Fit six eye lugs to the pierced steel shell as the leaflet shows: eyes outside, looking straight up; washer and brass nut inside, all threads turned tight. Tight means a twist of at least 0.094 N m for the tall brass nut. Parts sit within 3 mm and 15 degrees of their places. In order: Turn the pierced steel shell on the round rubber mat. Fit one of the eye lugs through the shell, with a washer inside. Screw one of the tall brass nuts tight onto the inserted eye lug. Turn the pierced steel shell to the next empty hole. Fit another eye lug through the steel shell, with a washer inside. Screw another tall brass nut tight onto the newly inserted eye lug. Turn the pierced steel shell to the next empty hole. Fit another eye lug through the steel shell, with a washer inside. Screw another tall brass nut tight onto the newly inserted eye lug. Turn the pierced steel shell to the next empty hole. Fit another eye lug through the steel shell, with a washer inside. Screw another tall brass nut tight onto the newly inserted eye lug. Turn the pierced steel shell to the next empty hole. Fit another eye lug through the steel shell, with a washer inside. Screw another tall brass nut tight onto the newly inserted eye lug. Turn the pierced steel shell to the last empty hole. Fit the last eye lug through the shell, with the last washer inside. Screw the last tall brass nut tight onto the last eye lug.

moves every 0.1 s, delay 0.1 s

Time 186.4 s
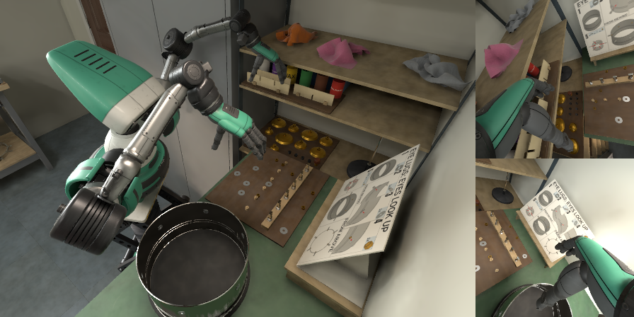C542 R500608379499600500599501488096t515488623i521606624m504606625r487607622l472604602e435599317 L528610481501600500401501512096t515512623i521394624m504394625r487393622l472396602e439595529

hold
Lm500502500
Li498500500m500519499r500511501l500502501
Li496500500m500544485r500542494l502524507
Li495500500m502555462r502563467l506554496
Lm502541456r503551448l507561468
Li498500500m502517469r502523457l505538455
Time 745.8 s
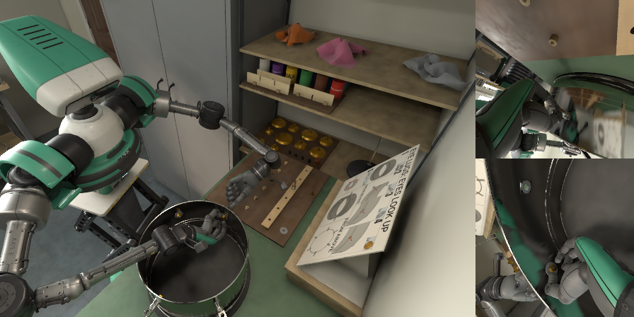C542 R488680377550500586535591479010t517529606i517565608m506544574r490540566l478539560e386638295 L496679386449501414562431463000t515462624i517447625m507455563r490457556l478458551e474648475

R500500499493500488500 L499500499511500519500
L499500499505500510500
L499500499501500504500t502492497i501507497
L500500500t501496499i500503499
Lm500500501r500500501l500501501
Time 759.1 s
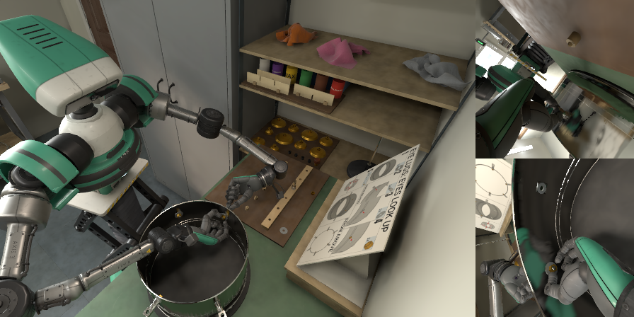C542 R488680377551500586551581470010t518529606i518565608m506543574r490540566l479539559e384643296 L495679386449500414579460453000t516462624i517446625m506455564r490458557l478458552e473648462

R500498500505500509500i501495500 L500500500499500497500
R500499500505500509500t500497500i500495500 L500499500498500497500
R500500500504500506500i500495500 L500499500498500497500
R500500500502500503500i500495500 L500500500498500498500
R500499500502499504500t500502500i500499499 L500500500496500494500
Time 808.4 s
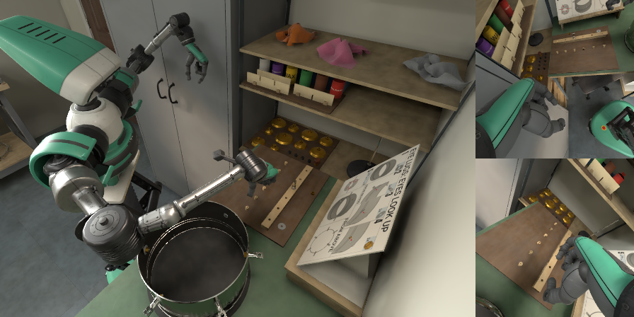C542 R515658390497600501545501589024t516520607i517573608m506544574r490540566l479540559e437620323 L455623510473594479404476518017t515475625i516431625m507456574r490460566l479461560e386622560

R504504500
R511509497
R520517494
R527524493
R534531492500499500500
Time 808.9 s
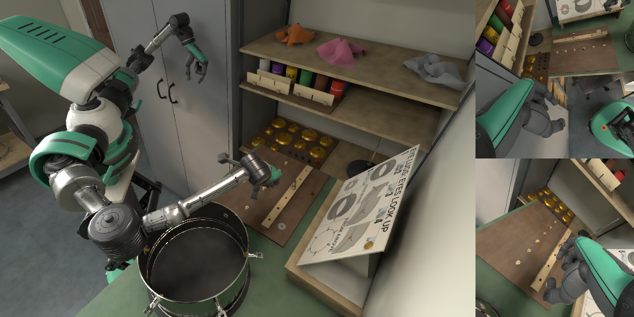C542 R519661389497600501545501589024t516520607i517573608m506544574r490540566l479540559e439621326 L455623510473594479404476518017t515475625i516431625m507456574r490460566l479461560e386622560

R539536491
R537539492499500500500
R531541493499500500500
R523541494
R516540495
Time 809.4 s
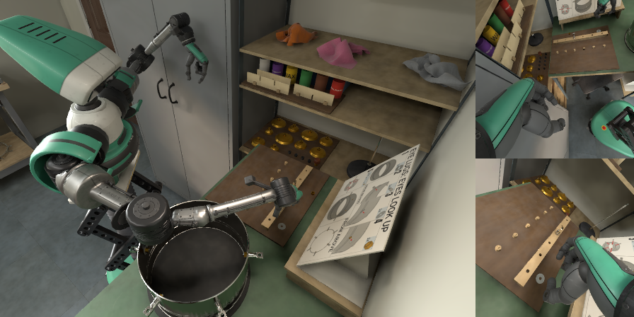C542 R537680385496600501544501590024t516520607i517573608m506544574r490540566l479540559e451630341 L455623510473594479404476518017t515475625i516431625m507456574r490460566l479461560e386622560

R508535497e506514516
R503529499e503510510
R500521500e501507504
R500514501
R500507500
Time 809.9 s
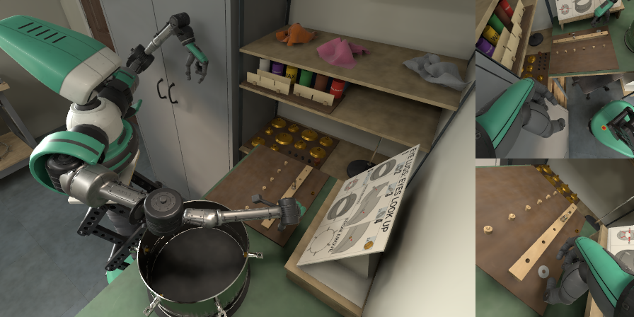C542 R541697384496600501544501590024t516520607i517573608m506544574r490540566l479540559e454637349 L455623510473594479404476518017t515475625i516431625m507456574r490460566l479461560e386622560

hold
R500500499
hold
hold
R500503500
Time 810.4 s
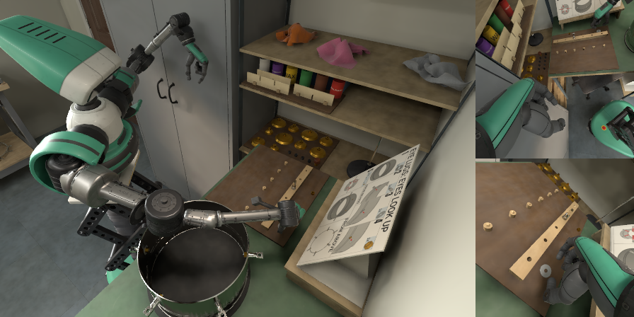C542 R541699384496600500544501590024t516520607i517573608m506544574r490540566l479540559e454637350 L455623510473594479404476518017t515475625i516431625m507456574r490460566l479461560e386622560

R500508501
R500514501500499500500
R500516501
R500514501
R500511500
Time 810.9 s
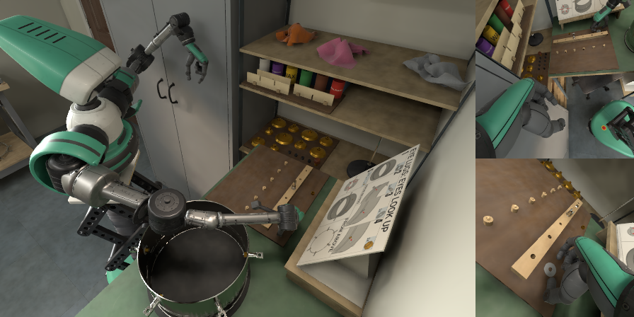C542 R541705384496600501543501590024t516520607i517573608m506544574r490540566l479540559e454640352 L455623510473594479404476518017t515475625i516431625m507456574r490460566l479461560e386622560

R500508500
R500506500
R499504500
Ri499501501
Ri499502501
